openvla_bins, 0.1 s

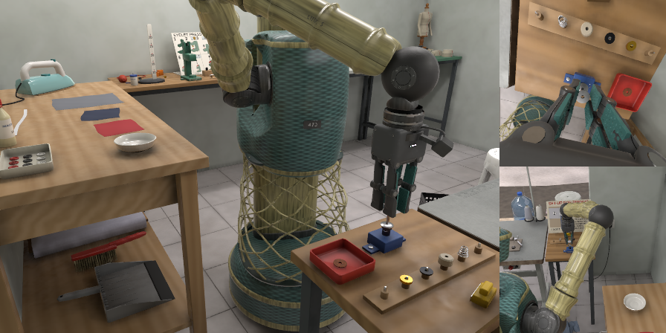R 261 64 694, 1 93 38, -88 19 -44, 20. Base. Camera 420, -1 -93 -38

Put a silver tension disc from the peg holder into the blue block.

129 130 129 128 128 128 24 128 128 128
